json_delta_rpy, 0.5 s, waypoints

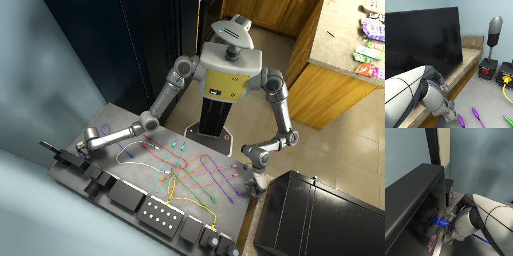R 569 -795 48, 53 7 -85, -26 -93 -24, 0, tips 18 41 122, 19 63 123, 7 49 67, -11 47 59. L 600 240 166, 26 -27 -93, -71 -70 0, 10, tips 17 -32 122, 18 -70 124, 7 -47 80, -11 -43 71. Base. Camera 843 -79 1229, -47 -5 -88, -19 98 4

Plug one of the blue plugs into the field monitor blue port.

{"right": {"position": {"x": -1.6, "y": -0.9, "z": -0.5}, "rotation": {"roll": 0.0, "pitch": -0.5, "yaw": -0.2}, "grip": 0.02, "thumb": {"thumb_x": -0.5, "thumb_y": -2.4, "thumb_z": -0.5}, "index": {"index_x": -0.1, "index_y": 1.2, "index_z": -0.2}, "middle": {"middle_x": 0.0, "middle_y": 0.0, "middle_z": 0.1}, "ring": {"ring_x": 0.0, "ring_y": 0.0, "ring_z": 0.1}}, "left": {"position": {"x": 0.1, "y": 0.0, "z": -0.1}, "rotation": {"roll": -0.1, "pitch": 0.0, "yaw": 0.0}, "thumb": {"thumb_x": 0.2, "thumb_y": -0.6, "thumb_z": -0.1}, "index": {"index_x": 0.0, "index_y": -0.4, "index_z": -0.5}, "middle": {"middle_x": 0.0, "middle_y": -0.1, "middle_z": 0.2}, "ring": {"ring_x": -0.6, "ring_y": 0.1, "ring_z": -0.5}}, "base": {"forward": 0.1, "left": 0.0, "turn_left": 0.0}}
